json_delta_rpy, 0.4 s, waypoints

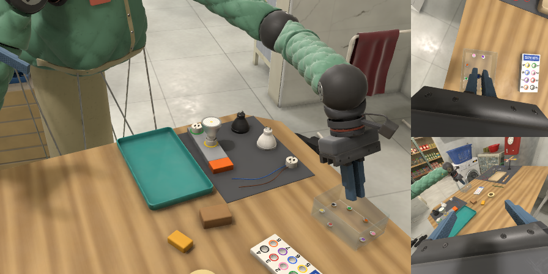R 466 -536 297, 90 29 -33, 31 -95 0, 110. L 1016 -172 85, 37 -17 -91, -40 -91 0, 11. Camera 1190 -870 665, -51 65 -57, 79 62 1

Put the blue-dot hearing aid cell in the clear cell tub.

{"right": {"position": {"x": -0.2, "y": 0.4, "z": 0.3}, "rotation": {"roll": -0.1, "pitch": -0.1, "yaw": 0.0}}, "left": {"position": {"x": 0.9, "y": 1.1, "z": -42.5}, "rotation": {"roll": 0.4, "pitch": -0.3, "yaw": 0.0}, "grip": 0.07}}
